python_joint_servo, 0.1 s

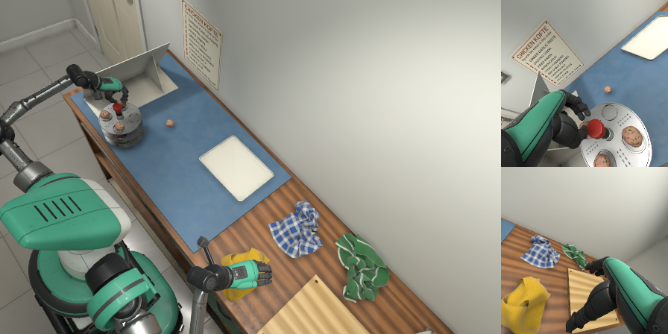R joints 106 99 -49 134 -102 97 -127, 379 -387 304, 21 -11 -97, 88 -41 24, 96, tips 15 -12 123, 21 106 124, 4 106 125, -13 107 122, -28 104 102. L joints 56 111 -31 104 107 -64 2, 441 493 227, 2 0 -100, -100 3 -2, 13, tips 6 -38 121, 24 -66 126, 6 -66 125, -10 -40 65, -21 -39 59. Torso joints 207. Base. Camera 116 -484 1354, 42 31 -85, 74 -66 13
right.servo_j([1.850, 1.723, -0.861, 2.341, -1.774, 1.697, -2.212])
right.gripper.move(0.096)
right.move_thumb(0.015, -0.012, 0.123)
right.move_index(0.021, 0.106, 0.124)
right.move_middle(0.004, 0.106, 0.125)
right.move_ring(-0.013, 0.107, 0.122)
right.move_little(-0.028, 0.104, 0.102)
left.servo_j([0.970, 1.934, -0.543, 1.821, 1.874, -1.112, 0.028])
left.gripper.move(0.013)
left.move_thumb(0.006, -0.038, 0.121)
left.move_index(0.024, -0.066, 0.126)
left.move_middle(0.006, -0.066, 0.125)
left.move_ring(-0.010, -0.040, 0.065)
left.move_little(-0.021, -0.039, 0.059)
torso.move(0.207)
base.move(0.000, 0.000, 0.000)

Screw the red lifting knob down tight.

right.servo_j([1.850, 1.724, -0.861, 2.340, -1.773, 1.696, -2.214])
left.servo_j([0.987, 1.920, -0.565, 1.810, 1.907, -1.120, -0.036])
left.gripper.move(0.012)
left.move_thumb(0.016, -0.034, 0.124)
left.move_index(0.024, -0.060, 0.126)
left.move_middle(0.006, -0.061, 0.125)
left.move_ring(-0.010, -0.040, 0.066)
